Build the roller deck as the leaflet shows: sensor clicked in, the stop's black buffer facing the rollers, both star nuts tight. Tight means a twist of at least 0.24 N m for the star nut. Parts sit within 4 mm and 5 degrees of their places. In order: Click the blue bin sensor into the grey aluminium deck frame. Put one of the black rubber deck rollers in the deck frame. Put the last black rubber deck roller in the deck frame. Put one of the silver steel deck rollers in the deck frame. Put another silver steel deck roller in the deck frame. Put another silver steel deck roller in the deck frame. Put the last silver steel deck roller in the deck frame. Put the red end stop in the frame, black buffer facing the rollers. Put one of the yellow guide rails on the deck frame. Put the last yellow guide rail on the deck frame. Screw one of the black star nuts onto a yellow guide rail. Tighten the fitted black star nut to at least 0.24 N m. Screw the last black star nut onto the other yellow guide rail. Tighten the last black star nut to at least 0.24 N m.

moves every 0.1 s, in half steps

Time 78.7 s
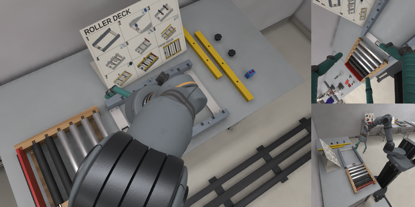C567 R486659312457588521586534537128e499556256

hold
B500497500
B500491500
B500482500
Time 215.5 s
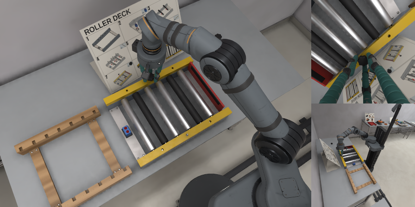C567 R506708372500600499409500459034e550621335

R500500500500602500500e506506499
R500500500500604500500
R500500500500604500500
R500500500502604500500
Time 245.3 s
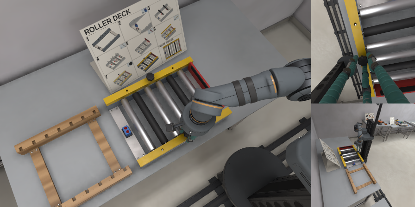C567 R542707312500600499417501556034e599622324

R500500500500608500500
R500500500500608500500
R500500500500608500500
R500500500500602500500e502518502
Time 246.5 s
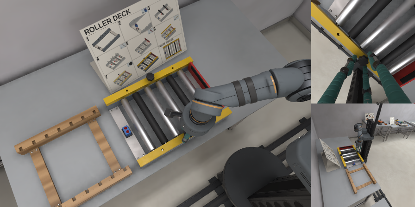C567 R542708312500600499442501581043e599623324

R500500500500392500500
R502500500500392500500
R500500500500392500500
R500498500500392500500
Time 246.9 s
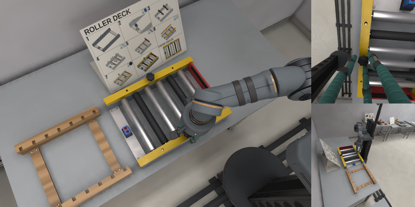C567 R542707312500600499401500511043e599621324

R500500500500394500500e500500500
R500500500500394500500
R500500500500392500500
R500500500500392500500
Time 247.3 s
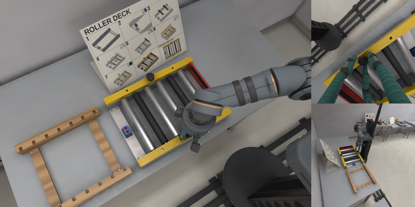C567 R543707312500600499425500434043e598620324

R500500500500392500500
R500500500500392500500
R500500500500394500500
R500500500500392500500
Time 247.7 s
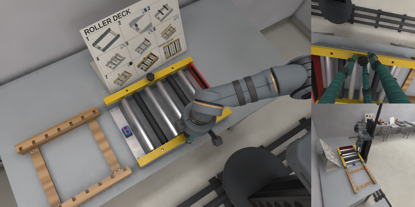C567 R542707312500600499498499400043e598617323

R500500500500392500500
R500500500500394500500
R500500500502394500500e500502498
R500500500502392500500
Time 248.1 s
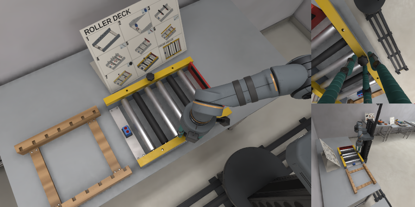C567 R542707312500600500572500430043e598616323

R500500500500392498500
R500500500500392498500
R500500500500394500500
R500500500500392500500
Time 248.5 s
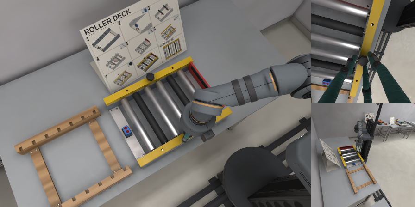C567 R542707312500600499600500506043e597615323

R500500500500392500500
R500500500500392500500
R500500500500392500500
R500500500500408500460e500502500
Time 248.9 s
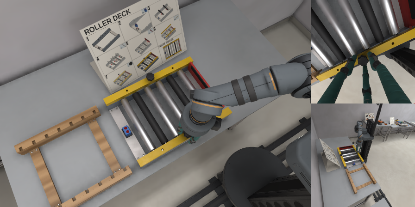C567 R542707312500600499564500577043e597614322

R500500500502486500460
R500500500502566500460
R500500500500602502463
R502500500500608500500
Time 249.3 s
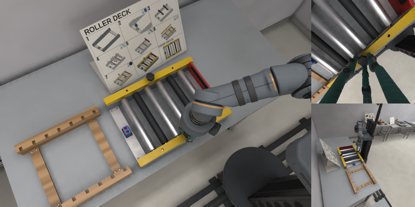C567 R542707312500600500592500540034e597615323

R502500500500608500500
R502500500500610500500e505512503
R502500500500610500500
R500500500498608500500
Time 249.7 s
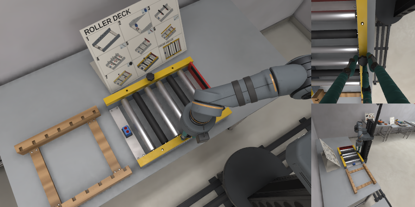C567 R542708312500600500591500459034e598616323

R500500500498608500500
R500500500500608500500
R500500500500608500500
R500500500500608502500
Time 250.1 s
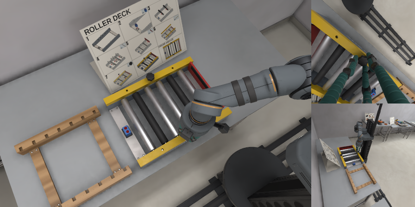C567 R542708312501600500532500405034e597617323

R500500500500608502500
R500500500500608502500
R500500500500608502500
R500500500500608502500e508510503
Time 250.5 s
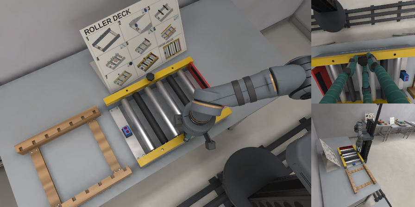C567 R542708312501600499451500413034e598618323

R500500500500608502500
R500500500500608502500
R500500500500608502500
R500500500502608500500
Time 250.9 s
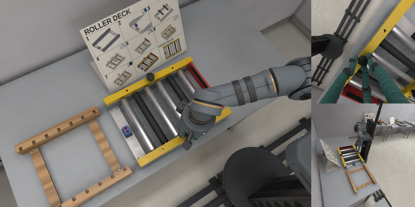C567 R542708312500600499403500477034e598620324

R500500500502608500500
R500500500500608500500e507512503
R500500500502608500500
R500500500502608500500
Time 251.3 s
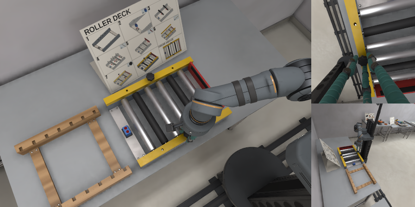C567 R542708312500600499417501556034e599622324

R500500500500606500500
R500500500500608500500
R500500500500608500500
R500500500500602500500
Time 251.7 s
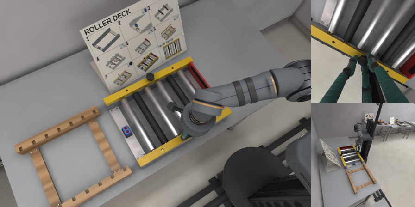C567 R542708312500600499485501599034e599623324

R500500500500564500500
hold
hold
hold
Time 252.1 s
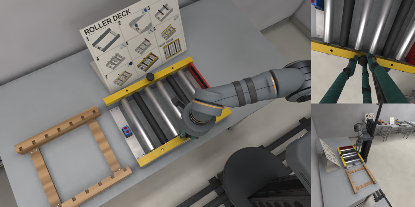C567 R542708312500600499503501600034e599624324

R500500500500454500510e500500500
R500500500500408500509
R500500500500392500500
R500500500500392500500
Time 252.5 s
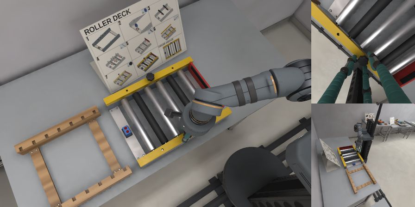C567 R542708312500600499442501581043e599623324

R500500500500394500500
R500500500500392500500
R500500500500392500500e500498500
R500500500500392500500
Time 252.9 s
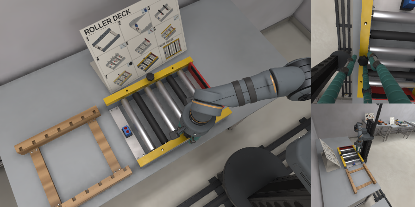C567 R542708312500600499401500512043e599621324

R500500500500394500500
R500500498500392500500
R500500500500392500500
R500500500500392500500
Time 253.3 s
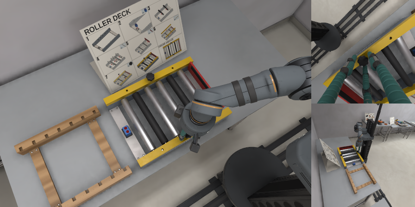C567 R542708312500600499424500435043e598619324

R502500500500392500500
R500500500500392500500
R500500500500394500500e500500500
R500500500500394500500
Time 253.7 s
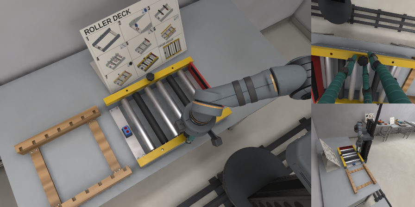C567 R543708312500600499496499400043e598618323

R500500502500392500500
R500498500500392500500
R500500500502394500500
R500500500502392500500
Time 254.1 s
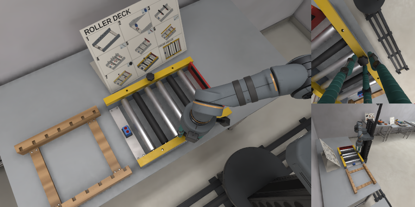C567 R543708312500600500571500430043e598616323

R500500500500392498500
R500500500500394498500
R500500500500392500500e500500500
R500500500500392500500
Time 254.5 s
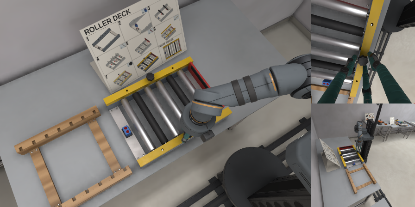C567 R542708312500600499600500506043e597615323

R500500500500394500500
R500500500500394500500
R500500500500394500500
R500500500500406500460
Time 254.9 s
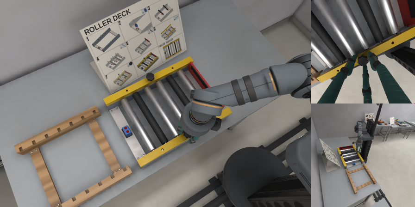C567 R543708312500600499565500576043e597614323

R500500500500484500460
R500500500500566500460e505508503
R500500500502602500464
R500500500502608500500
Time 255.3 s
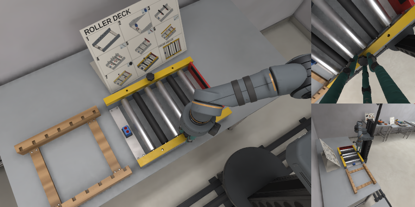C567 R542708312500600500592500539034e597615323

R500500500500608500500
R500500500500608500500
R500500500500610500500
R500500500500608502500
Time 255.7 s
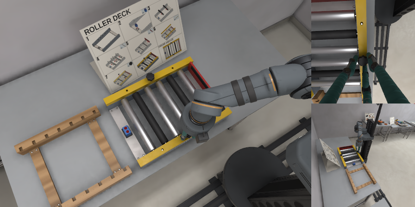C567 R542708312500600500591499458034e597616323

R500500500500606502500
R500500500500606500500e505512503
R500500500500608500500
R500500500500608502500
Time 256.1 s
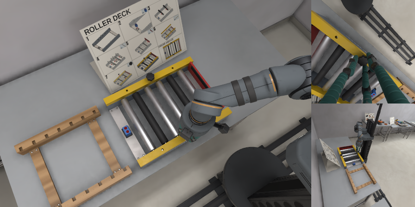C567 R542708312500600499531499405034e598618323

R500500500500608502500
R500500500500608500500
R500500500500608500500
R500500500500608500500
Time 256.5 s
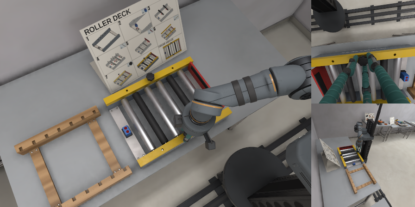C567 R542708312500600499451499413034e598618323

R500500500500608500500
R500500500500608500500
R500500500500608500500e502512502
R500500500500608500500
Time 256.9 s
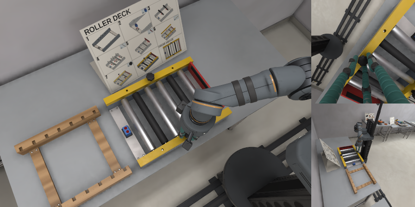C567 R542708312500600499403500477034e598620324

R500500500500608500500
R500500500500606500500
R500500500500608500500
R500500500500608500500
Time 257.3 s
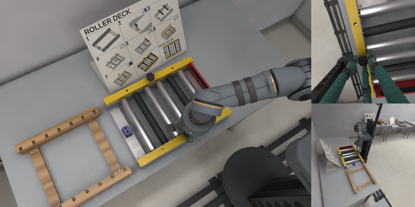C567 R542708312500600499417500556034e599621324

R500500500500608500500e504514501
R500500500500610500500
R500500500500610500500
R500500500500604500500
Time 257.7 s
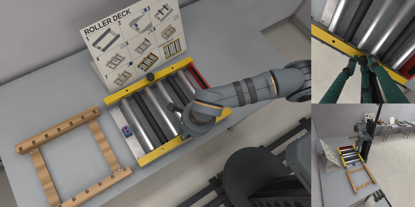C567 R542708312500600499483501598035e599624324

R502500500500566500500
R500500500500524500500
hold
hold
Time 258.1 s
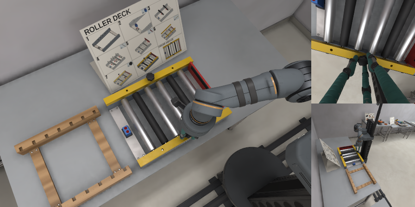C567 R542708312500600500501500600034e599624324

R500500500500504498512
hold
hold
hold
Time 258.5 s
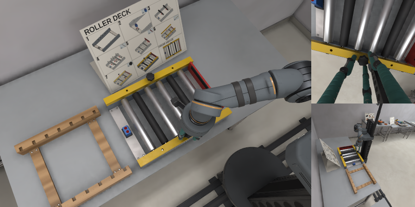C567 R542708312500600499502500600046e599624324

hold
R500500500
R500486500500500500540
R500462500500500500540
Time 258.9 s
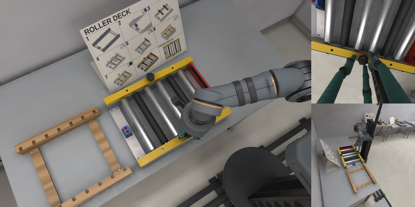C567 R542706312500600499502501600050e599624324

R502438500499500506540
R506422499498500514540
R510418503497500523540
R512430502494500527540
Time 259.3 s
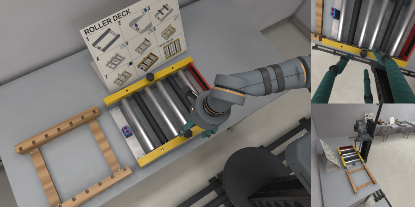C567 R544689312487599498502503600084e609614326

R512442502492500531540
R510450503492500531540e593478515
R510454503494500531500e590490507
R510458503494500529500e581492502
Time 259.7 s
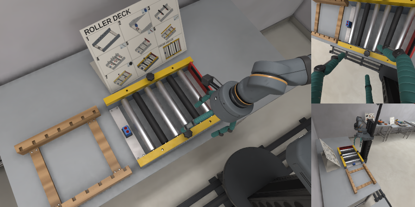C567 R546678313463593493501508600119e629609329

R508466501493498523500e565496501
R506474501496498517500
R504484501498500512500
R502490500497500508500
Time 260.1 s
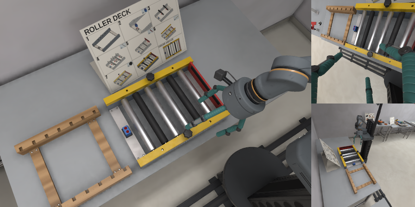C567 R547673313452587491499510599128e641607328

R502492500
hold
R498500502500500500500
hold
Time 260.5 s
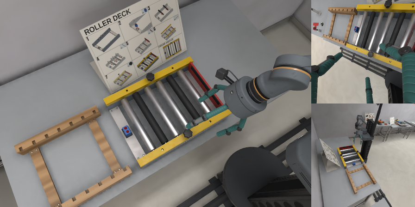C567 R548672313451587490499511599128e642607328

hold
hold
hold
hold
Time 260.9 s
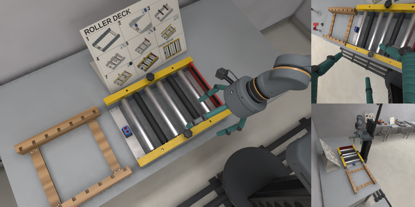C567 R548672313451587490499511599128e642607328

hold
hold
hold
hold
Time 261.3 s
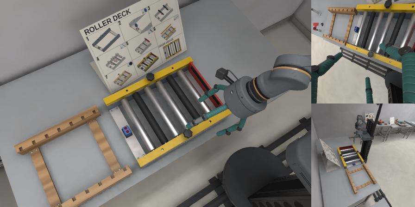C567 R548672313451587490499511599128e642607328

done
